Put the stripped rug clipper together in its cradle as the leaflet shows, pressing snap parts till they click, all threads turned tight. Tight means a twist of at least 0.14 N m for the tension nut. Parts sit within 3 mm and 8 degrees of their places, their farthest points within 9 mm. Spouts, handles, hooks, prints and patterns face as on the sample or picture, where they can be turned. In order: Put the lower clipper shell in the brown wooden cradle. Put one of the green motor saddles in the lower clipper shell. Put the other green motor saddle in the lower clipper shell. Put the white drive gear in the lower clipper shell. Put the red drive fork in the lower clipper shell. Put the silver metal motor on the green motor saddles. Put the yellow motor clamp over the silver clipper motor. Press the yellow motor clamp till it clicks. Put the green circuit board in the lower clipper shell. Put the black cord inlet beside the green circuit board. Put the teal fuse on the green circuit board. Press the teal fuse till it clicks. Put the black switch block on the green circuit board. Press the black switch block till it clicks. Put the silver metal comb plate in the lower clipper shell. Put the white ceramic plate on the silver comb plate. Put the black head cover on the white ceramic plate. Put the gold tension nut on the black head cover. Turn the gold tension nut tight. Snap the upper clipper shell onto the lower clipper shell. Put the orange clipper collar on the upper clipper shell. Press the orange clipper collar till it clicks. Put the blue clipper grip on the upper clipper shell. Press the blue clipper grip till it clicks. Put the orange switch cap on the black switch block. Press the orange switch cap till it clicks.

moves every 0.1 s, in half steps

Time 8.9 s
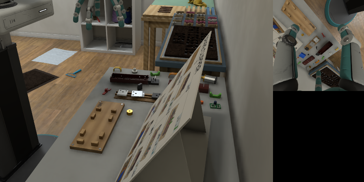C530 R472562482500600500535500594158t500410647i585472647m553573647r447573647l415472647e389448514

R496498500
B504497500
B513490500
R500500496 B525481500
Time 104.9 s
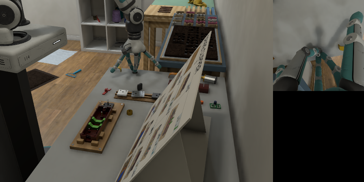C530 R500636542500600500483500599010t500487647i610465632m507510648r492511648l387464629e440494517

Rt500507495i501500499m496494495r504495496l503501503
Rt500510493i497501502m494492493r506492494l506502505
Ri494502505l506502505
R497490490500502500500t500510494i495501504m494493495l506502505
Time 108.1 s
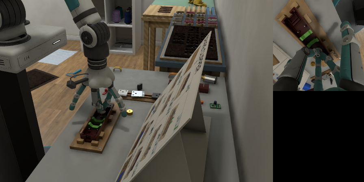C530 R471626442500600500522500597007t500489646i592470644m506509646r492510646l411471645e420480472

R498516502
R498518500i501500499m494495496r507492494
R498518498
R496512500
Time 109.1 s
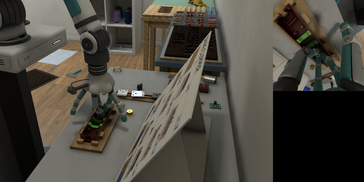C530 R471631443500600500522500597007t500489646i591471645m506509646r492510646l411471645e423483470

Rt500499500m500501500r500501500
Rm500501500r500501500
Rt500499499m500501499r500501499
Rm501501499r499501499
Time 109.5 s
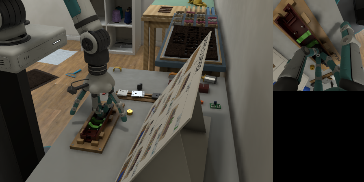C530 R471631443500600500522500597011t500487646i592470645m507510646r491511647l411471645e423483470

Rt500496500m503504500r497504500
hold
Ri507498496r499502500l492498496
Rt500498500i510497494r500501500l487496493
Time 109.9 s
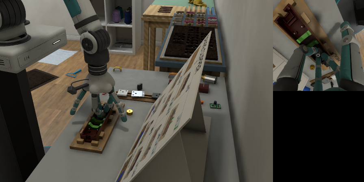C530 R471631443500600500522500597019t500483646i593470644m510514646r489515646l409470644e423483470

Ri516495489m501501500l487496492
Ri512496491l487496491
R498488500i509497492l489496491
R498474500
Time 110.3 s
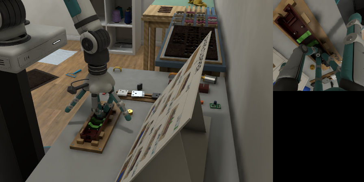C530 R471630443500600500522500597020t500482646i609465633m510514646r489515646l393465634e423482471

R498464500i504498496l495498495
R498464500i502499498
R498474500l498499499
R498488500i504499496l499500500
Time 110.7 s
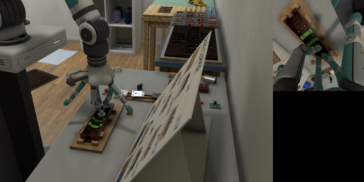C530 R471623443500600500522500597020t500482646i608465634m511515646r489515646l388463629e418479473

Ri504499496l499500500
Ri503499498
hold
Ri504499496
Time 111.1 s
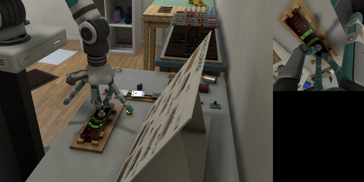C530 R471623443500600500522500597020t500482646i609465633m511515646r489515646l387463629e418479474

R498498504i504499496
R496500526500502500500i503499497
R496502556500506500500
R495504590500508500500
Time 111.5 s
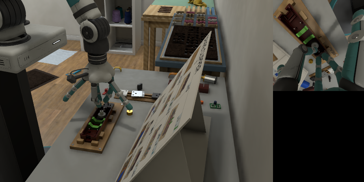C530 R471623448500600500524500597020t500482646i612464629m511515646r489515646l387463629e418478476

R497504616500510500500
R496506628500512500500
R494506630500512500500
R495506626502512500500
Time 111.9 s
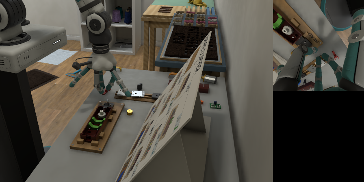C530 R471625475500600499532501595020t500482646i613464629m511515646r489515646l387463629e417476487

R495506618502512498500
R496510586502508498500
R496514552502504500500
R498510522
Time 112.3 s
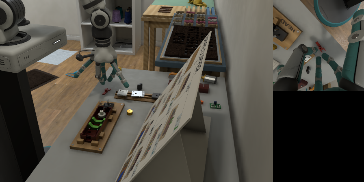C530 R470627494500600499538501592020t500482646i613464629m511515646r489515646l387463629e418477494

hold
hold
hold
R498516498
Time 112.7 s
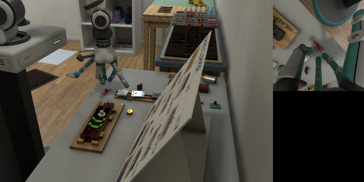C530 R470628495500600500538500592020t500482646i613464629m511515646r489515646l387463629e419477494

R498532498
R498536498500502500500
R498530500
R496524500
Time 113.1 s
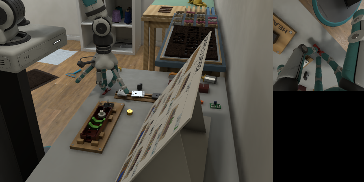C530 R470635495499600500539501592020t500482646i613464629m511515646r489515646l387463629e426481494

R496520500
R498510498
hold
Rt500500501
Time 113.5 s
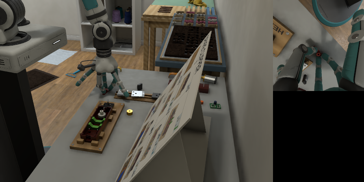C530 R470638495500600500539501592020t500482646i613464629m510514646r490515646l387463629e429482494

hold
Rt500501500m500499500r500499500
Rt500504500m498497501r502497501
Rt500505500
Rt500505500m497496500r503496500
Rt500505500m496496500r503496500
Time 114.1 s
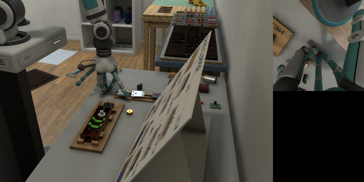C530 R470638495500600500539500592012t500487647i613464629m509511647r491512647l387463629e428482494

Rt500502499m499498499r501498499
Rt500505496i497501503m497496497r503496497l502500501
Rt500509494i494502505m495494495r505493495l505502504
R498496500t500510494m495493495r505493495l507502506
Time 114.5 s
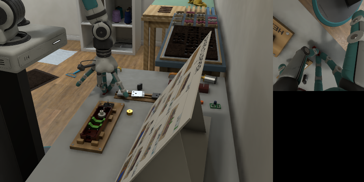C530 R470638495500600500539500592008t500488646i610465631m507509646r493510646l391465633e429482494

R498478500500506498500i494502505r505493495l506502505
R498458500500516498500i494502505l504501503
R496452498500540500500i494502505m494494495l503501502
R498456498500562500500i494502504
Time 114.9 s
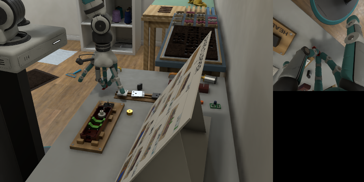C530 R470631495500600500552500585007t500489646i603467637m507509646r493510646l400467640e422478494

R500462494500574500500i493502504
R499466490502576500500i493502504m495494496
R499474480502576500500i493502504
R500480472500574500500i493502504r506494495l497499498
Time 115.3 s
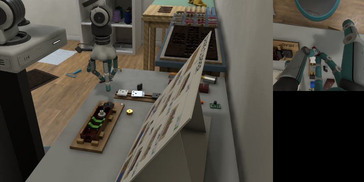C530 R470624493500600500590500545007t500489646i595469642m507509646r492510646l403468642e415475493

R501486464500574500500
R501490456500574500500
R502496450500574500500
R502498448498574500500
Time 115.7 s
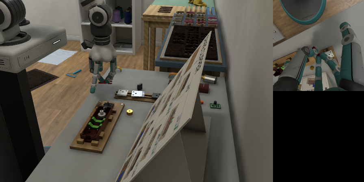C530 R471622484500600500600500490007t500489646i591471645m507509646r493510646l401468641e414475490

R500498446498576500500
R500498446500576500500
R500500446500574500500
R502500446500574500500
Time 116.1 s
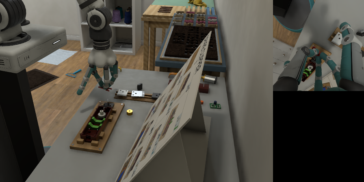C530 R471622472500600500579500439007t500489646i590471645m507509646r493510646l401468641e415476486

R502498446500574500500
R502498444498574500500
R500498444498574500500
R500498446500576500500
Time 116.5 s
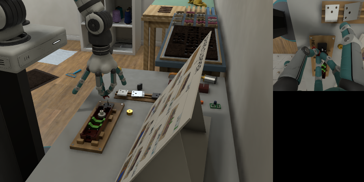C530 R472622460500600500534500406007t500489646i590471645m507509646r493510646l401468641e416477481

R502498448500576500500
R502500450498570500500
R499506460498552500500i499500500m494495496r505493496
R498512476500532500500
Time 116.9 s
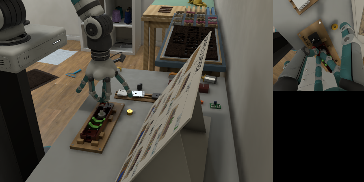C530 R473623450499600500485500401007t500489646i590471645m507509646r493510646l401468641e418479477

R499508490500516500500
hold
R498500500498500498500
hold
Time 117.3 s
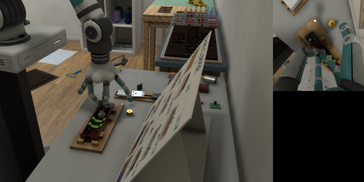C530 R473624449500600500478500403008t500489645i589471645m507509646r493510646l401468641e419479476

hold
R500500498500506500500
R502504498500512500500
R500506500500510500500
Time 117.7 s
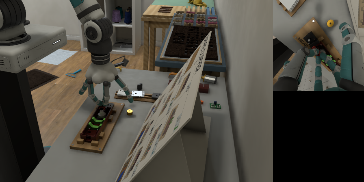C530 R473625448500600500474500404008t500489645i589471645m507509646r493510646l401468641e420480476

R498506500
R498506500
R498508500
R498514500
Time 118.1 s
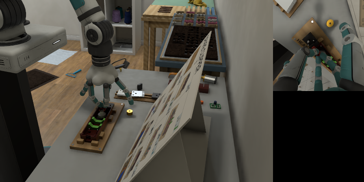C530 R473626449500600500472500404008t500489645i589471645m507509646r493510646l401468641e421480475

R498518500
R496514500
R496510500
Rr504496498
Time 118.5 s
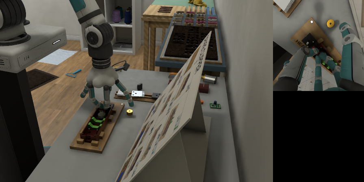C530 R474628448500600499472499404006t500487646i589471645m506508645r494508644l401468641e423481474

hold
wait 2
Rm496496497r503497498
hold
hold
